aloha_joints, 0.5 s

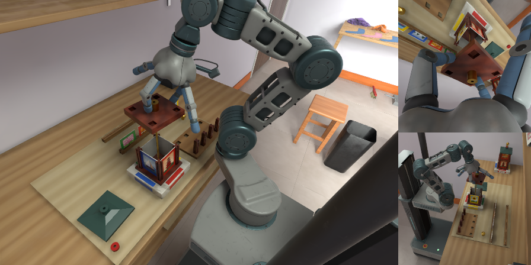R joints 33 -63 -37 115 -12 84 -42, 381 41 305, 25 17 -95, 7 98 20, 67, tips 0 -40 157, 126 0 136, 0 46 158, -124 0 137. Torso joints 576. Base. Camera 31 381 655, 40 -61 -68, -80 -60 8
[0.576, -1.103, -0.641, 1.999, -0.218, 1.468, -0.733, 0.42, 0.000, -0.040, 0.157, 0.126, 0.000, 0.136, 0.000, 0.046, 0.158, -0.124, 0.000, 0.137, 0.576, 0.000, 0.000, 0.000]

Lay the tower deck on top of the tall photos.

[0.510, -0.987, -0.710, 2.131, -0.232, 1.405, -0.767, 0.33, 0.000, -0.035, 0.155, 0.126, 0.000, 0.136, 0.000, 0.036, 0.156, -0.126, 0.000, 0.136, 0.576, 0.000, 0.000, 0.000]
